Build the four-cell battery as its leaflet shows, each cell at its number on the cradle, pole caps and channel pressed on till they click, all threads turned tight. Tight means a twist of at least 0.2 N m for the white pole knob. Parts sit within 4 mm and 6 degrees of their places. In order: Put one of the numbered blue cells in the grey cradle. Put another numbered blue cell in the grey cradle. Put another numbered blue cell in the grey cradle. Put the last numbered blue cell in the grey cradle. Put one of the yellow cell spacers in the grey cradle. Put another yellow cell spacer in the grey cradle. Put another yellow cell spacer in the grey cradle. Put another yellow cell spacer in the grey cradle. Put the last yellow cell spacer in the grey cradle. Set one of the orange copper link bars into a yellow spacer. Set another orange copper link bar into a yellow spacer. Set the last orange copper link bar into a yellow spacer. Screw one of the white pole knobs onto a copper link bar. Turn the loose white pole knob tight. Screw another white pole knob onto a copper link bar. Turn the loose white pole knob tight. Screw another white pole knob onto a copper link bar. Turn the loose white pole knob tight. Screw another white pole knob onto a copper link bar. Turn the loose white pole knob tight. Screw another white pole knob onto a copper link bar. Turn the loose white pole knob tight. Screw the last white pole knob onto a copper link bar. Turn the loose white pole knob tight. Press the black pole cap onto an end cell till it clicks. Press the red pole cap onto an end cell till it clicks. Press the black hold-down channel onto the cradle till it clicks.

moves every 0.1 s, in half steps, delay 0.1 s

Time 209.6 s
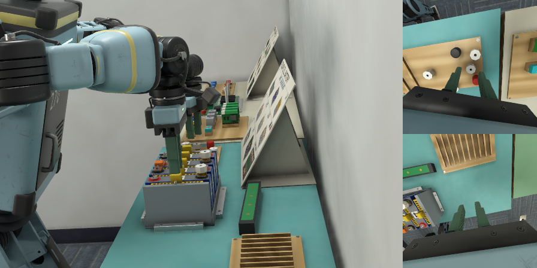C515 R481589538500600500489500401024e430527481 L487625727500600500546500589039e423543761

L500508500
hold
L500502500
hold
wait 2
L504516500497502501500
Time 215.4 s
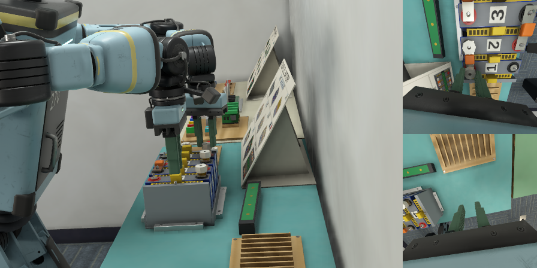C515 R481589538500600500489500401024e430527481 L496606634500600499410500544023e474544708

L500504500500614500500e500488500
L499504502500614500500
L499504502500614500500
L499504502500614500500
L499504502500614500500
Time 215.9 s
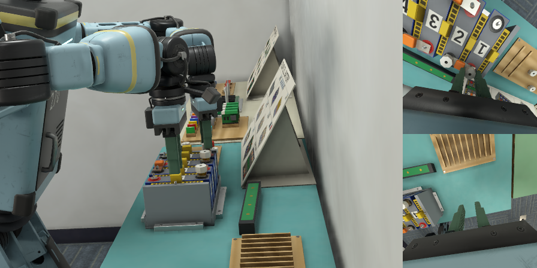C515 R481589537500600500489500401024e430527481 L496606634500600499493501600023e474542708

L499504502500614500500
L499504502500614500500
L501504503500614500500e500492500
L501504503500612500500
L501504503500612500500
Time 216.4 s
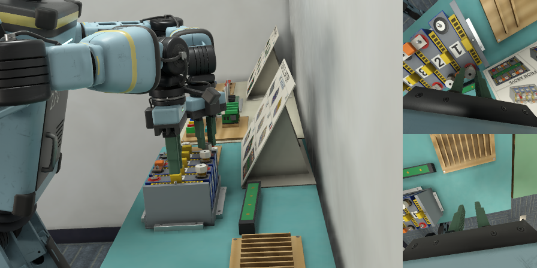C515 R481589537500600500489500401024e430527481 L496606634500600499583501555023e474541708

L501504503500614500500
L501504503500614500500
L501504503500614500500
L501504503500614500500
L501504503500614500500e502492501
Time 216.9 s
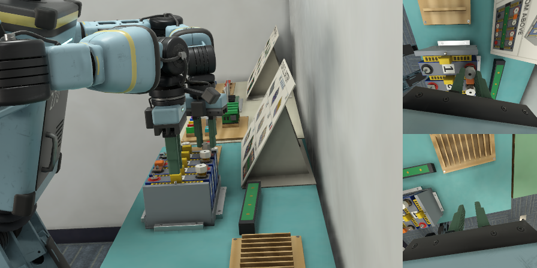C515 R481589537500600500489500401024e430527481 L496606634500600499590500456023e474540708

L501504503500612500500
L501504503500614500500
L501504503500614500500
L502504501500614500500
L502504501500614500500
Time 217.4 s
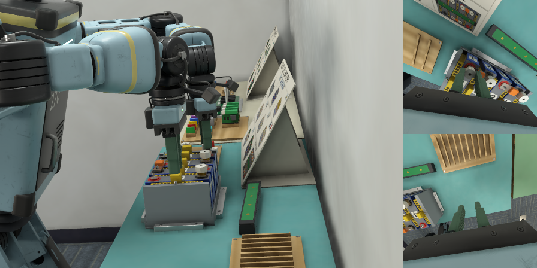C515 R481589538500600500489500401024e430527481 L496606634500600499507499400023e475539708

L502504501500612500500e500494500
L502504501500608500500
L502504501500574500500
L502504501500536500510
L502502501500518500500
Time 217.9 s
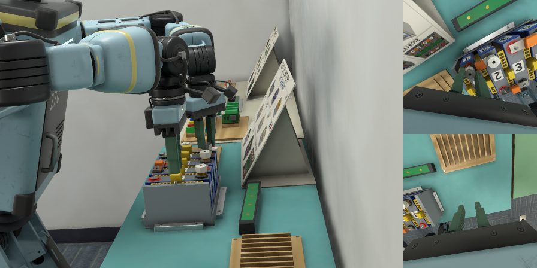C515 R481589538500600500489500401024e430527481 L496606634500600499424499435023e475538708

L500500500500506500500
L500498500500462500500
L500498500500416500500
L500500500500392500500
L500502500500388500500e500498500
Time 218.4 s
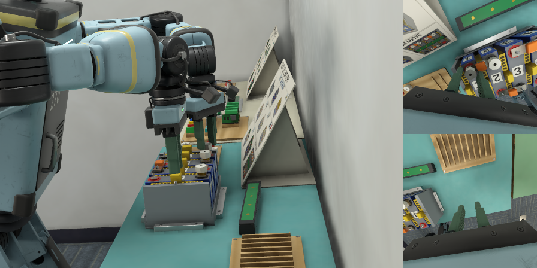C515 R481589538500600500489500401024e430527481 L496606634500600499440499420033e475539708

L500502500500386500500
L500500500500386500500
L500500500500386500500
L500500500500388500500
L500500500500388500500
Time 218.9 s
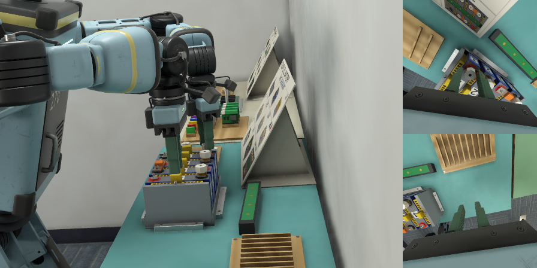C515 R481589538500600500489500401024e430527481 L496607634500600499540500408033e475539708

L500500500500388500500e499498502
L500500500500388500500
L500500500500386500500
L500500500500386500500
L500500500500388500500
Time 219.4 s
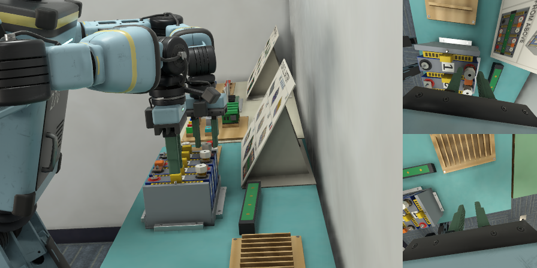C515 R481589538500600500489500401024e430527481 L496607634500600500599500489033e474540708

L500500500500388500500
L500502500500386500500e500500500
L500500500500388500500
L500500500500388500500
L500500500500388500500
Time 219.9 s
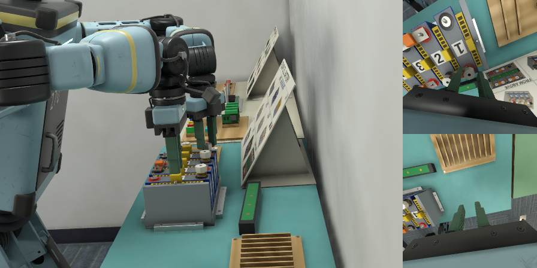C515 R481589538500600500489500401024e430527481 L496607634500600499559501580033e474541708

L500500500500388500500
L500500500500388500500
L500500500502386501500e501500498
L500500500502388501500
L500500500500388500500
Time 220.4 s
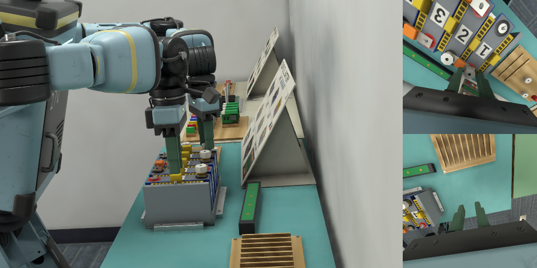C515 R481589538500600500489500401024e430527481 L496607634500600499460501592033e474543708

L500502500500388500500
L500500500500394500486
L500500500500428500500
L500500500500464500500
L500500500500488500500
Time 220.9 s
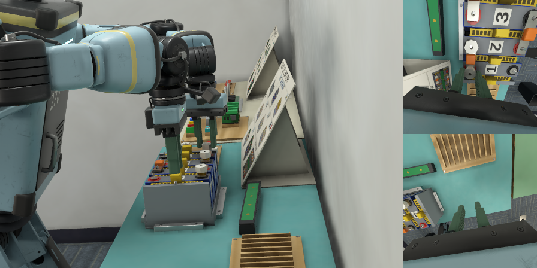C515 R481589538500600500489500401024e430527481 L496607634500600499403500524025e474545708

hold
hold
L500500500500546500500e501490498
L500500500500592500500
L500500500500612500500
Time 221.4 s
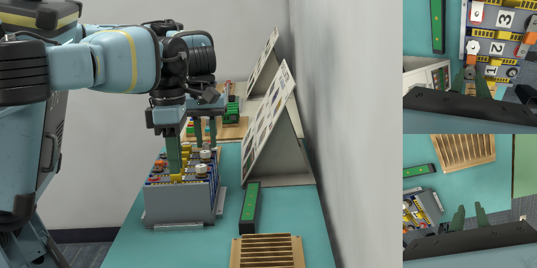C515 R481589538500600500489500401024e430527481 L496607634500600499405500531025e474544708

L500500500500612500500
L498500499500612500500
L497500501500612500500
L497500501500612500500e500490500
L499500502500614500500
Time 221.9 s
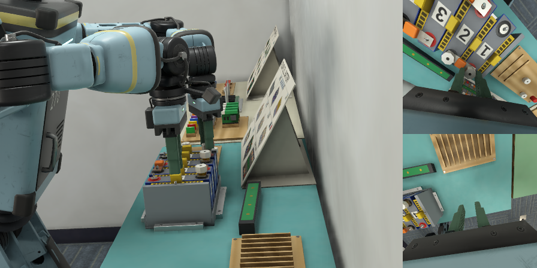C515 R481589538500600500489500401024e430527481 L496607634500600499478501598025e474543708

L499500502500614500500
L499500502500614500500
L498500503500614500500
L498500503500614500500
L498500503500612500500e502490501
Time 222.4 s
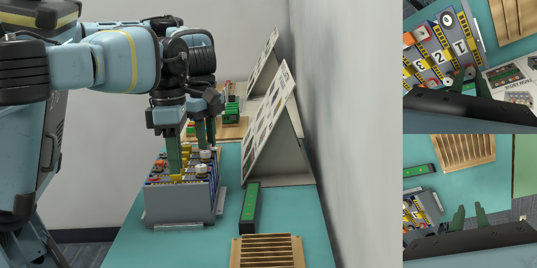C515 R481590537500600500489500401024e430527481 L496607634500600499574501567025e474542708

L500500504500612500500
L500500504500612500500
L500500504500614500500
L501500503500612500500
L501500503501612498500
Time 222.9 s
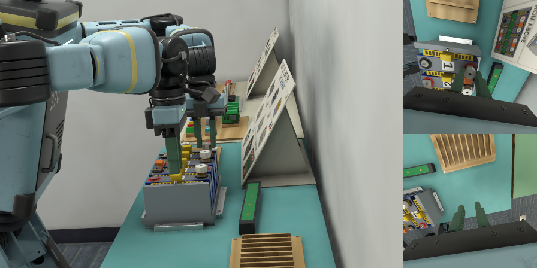C515 R481589537500600500489500401024e430527481 L496607634500600499595500470025e474540708

L502500504501614498500e501490498
L502500504500614500500
L503500502500612500500
L503500502501612498500
L503500502501612498500
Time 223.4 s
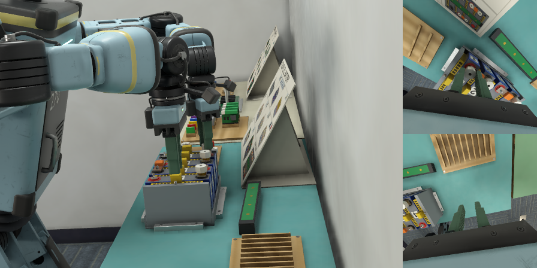C515 R481589538500600500489500401024e430527481 L496607634499600499521499402025e475539708

L503500502500612500500
L503500502498612499500e500492500
L503500499498606499500
L503500499498574499500
L503500499500536500510
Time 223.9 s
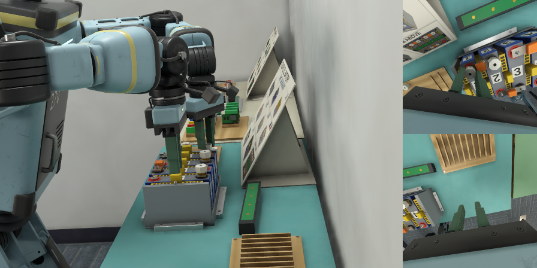C515 R481589538500600500489500401024e430527481 L496607634499600499428499431025e475538708

L503500499500518500508
L503500499500506500500
L503500499498462499500
L503500499498414499500
L503500499500390500500
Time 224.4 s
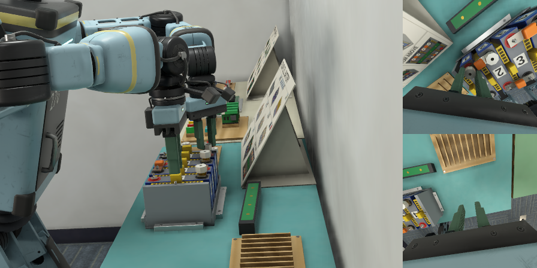C515 R481589538500600500489500401024e430527481 L496607634499600499422499437025e475538708

L500500500502384501500
L500500500500386500500e500498500
L500500500500386500500
L499500502500388500500
L500502500500388500500
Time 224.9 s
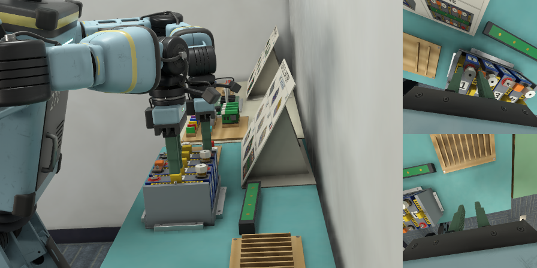C515 R481589538500600500489500401024e430527481 L496607634500600499514499401033e475539708

L500500500500388500500
L500500500500386500500
L500500500500386500500e500498500
L500500500500386500500
L500498500500388500500
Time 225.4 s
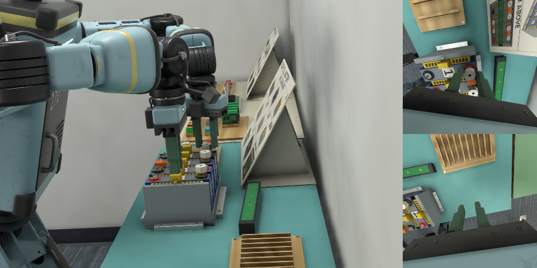C515 R481589538500600500489500401024e430527481 L496607634500600499593500463033e474540708

L500500500500388500500
L500500500500388500500
L500500500500388500500
L500500500500386500500e500500500
L500500500500386500500
